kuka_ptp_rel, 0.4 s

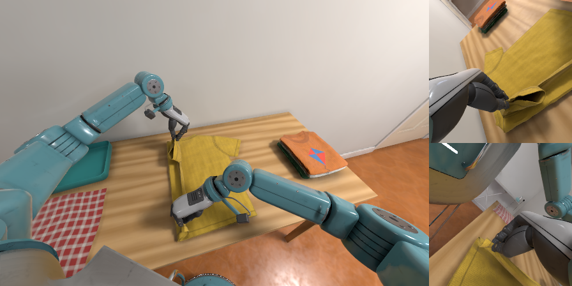R joints 67 4 -85 94 96 -53 -51, 273 164 55, -18 25 -95, -55 78 31, 0, tips 15 39 125, 22 51 126, 4 44 123. L joints 63 50 -42 89 74 -88 -24, 531 324 105, -19 24 -95, -60 74 31, 0, tips 15 -39 126, 22 -50 126, 4 -49 124. Torso joints 251. Base. Head 20 46. Camera 167 28 527, 66 24 -72, 34 -94 0

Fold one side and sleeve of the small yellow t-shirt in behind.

R: PTP_REL {A1 -2.25, A2 1.20, A3 1.28, A4 -1.52, A5 2.61, A6 -0.28, A7 -4.67}
L: PTP_REL {A1 1.66, A2 -4.36, A3 -2.88, A4 -4.00, A5 -3.39, A6 -0.92, A7 0.40}
L: GRIP(0.3)
